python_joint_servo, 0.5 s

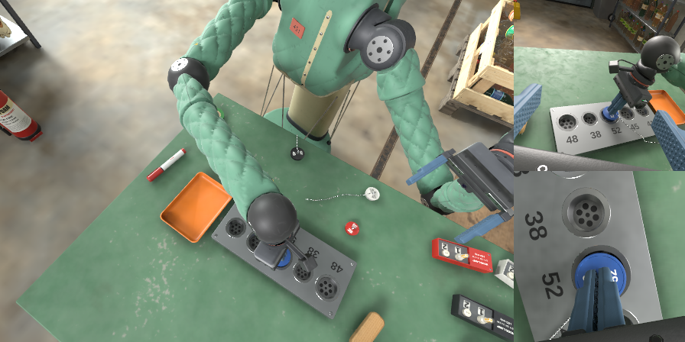R joints 84 -13 -72 64 -98 91 -25, 751 430 930, -5 25 -97, 98 19 0, 1. L joints 16 54 43 131 -102 88 11, 551 575 1169, 91 -25 -33, -24 -97 6, 110. Torso joints 510. Camera 902 434 1590, -37 -27 -89, -69 72 7
right.servo_j([1.471, -0.225, -1.254, 1.124, -1.704, 1.587, -0.445])
right.gripper.move(0.001)
left.servo_j([0.283, 0.936, 0.754, 2.278, -1.785, 1.533, 0.185])
left.gripper.move(0.110)
torso.move(0.510)

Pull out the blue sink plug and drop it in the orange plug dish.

right.servo_j([1.546, -0.177, -1.192, 1.187, -1.703, 1.651, -0.175])
right.gripper.move(0.000)
left.servo_j([0.284, 0.938, 0.753, 2.278, -1.785, 1.534, 0.186])
